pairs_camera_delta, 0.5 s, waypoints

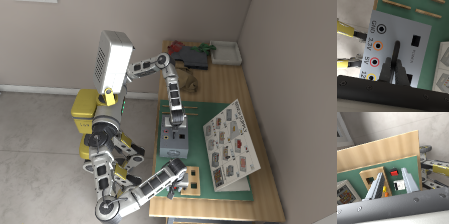R 24 355 1044, -5 65 76, -100 -6 -2, 42. L 33 89 1275, -4 33 94, 100 5 2, 11. Base. Camera 1988, 5 -64 -76

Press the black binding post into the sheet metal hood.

R: position x=+4 y=+0 z=+2 rotation rx=+0.3 ry=-0.4 rz=-0.3 | L: position x=+1 y=-3 z=-5 rotation rx=-0.5 ry=+0.0 rz=-0.1 grip=+12 | base forward=+0 left=+0 turn_left=+0.0
